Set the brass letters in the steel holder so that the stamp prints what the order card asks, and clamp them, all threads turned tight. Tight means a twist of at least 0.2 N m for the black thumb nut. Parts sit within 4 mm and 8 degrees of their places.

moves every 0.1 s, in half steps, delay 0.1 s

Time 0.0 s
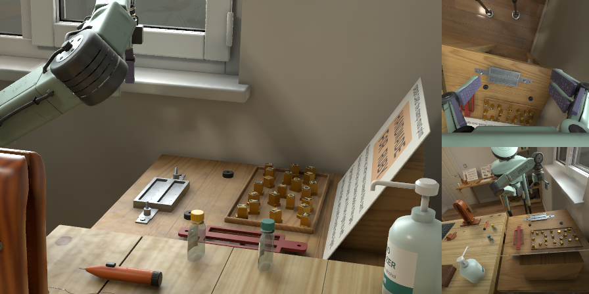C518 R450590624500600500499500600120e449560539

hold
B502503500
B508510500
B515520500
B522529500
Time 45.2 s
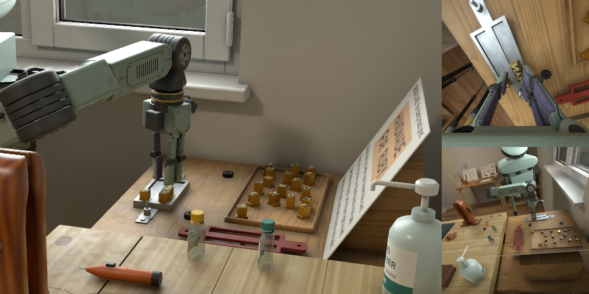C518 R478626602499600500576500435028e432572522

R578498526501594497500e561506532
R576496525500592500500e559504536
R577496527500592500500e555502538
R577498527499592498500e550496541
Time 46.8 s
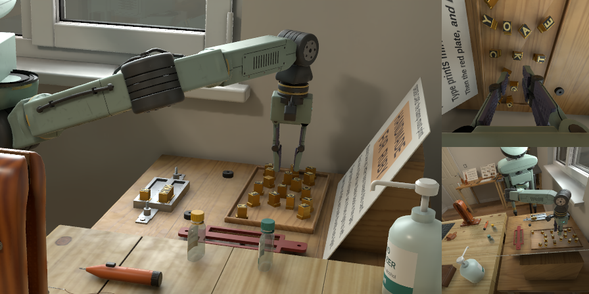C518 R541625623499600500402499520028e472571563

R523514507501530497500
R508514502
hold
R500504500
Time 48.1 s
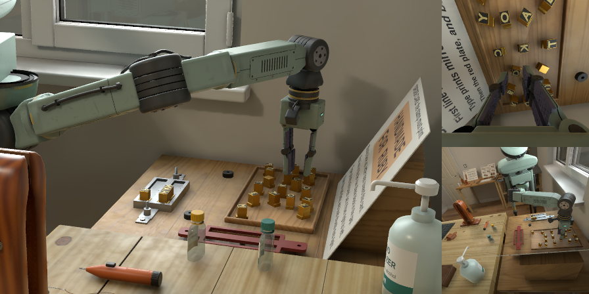C518 R546628625500600500408500539028e475573568

hold
R500494500
R500490500
R500496500
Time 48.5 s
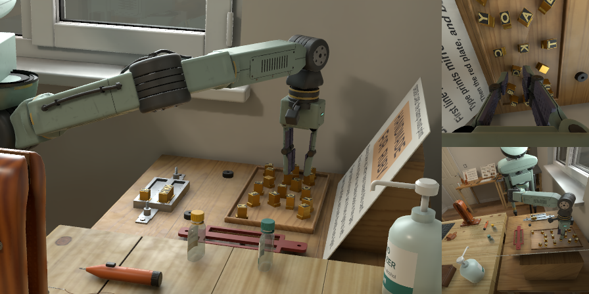C518 R546628625500600500408500539028e475572568

R500506500
R500510500
hold
hold
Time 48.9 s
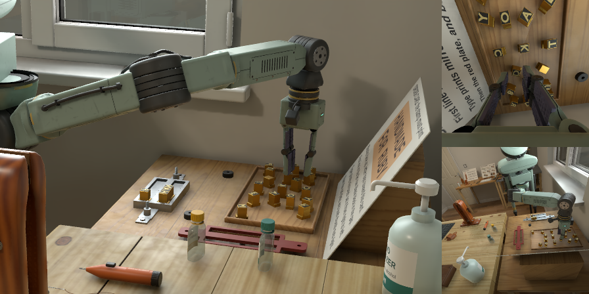C518 R546628625500600500408500539028e475573568

hold
R500494500
R500490500
R500496500
R500506500
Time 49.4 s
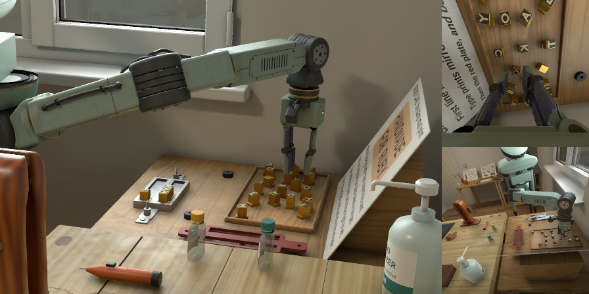C518 R546627625500600500408500539028e475572568

R500508500
R500504500
hold
hold
R500494500
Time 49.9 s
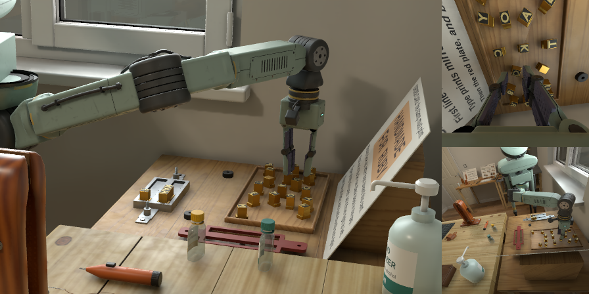C518 R546628625500600500408500539028e475573568

R500490500
R500496500
R500508500
hold
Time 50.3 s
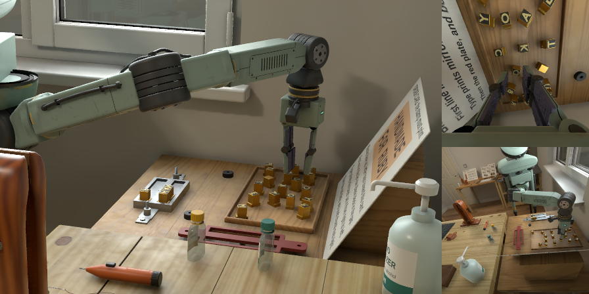C518 R546627625500600500408500539028e475572568

R500504500
hold
hold
R500510500
R500518500
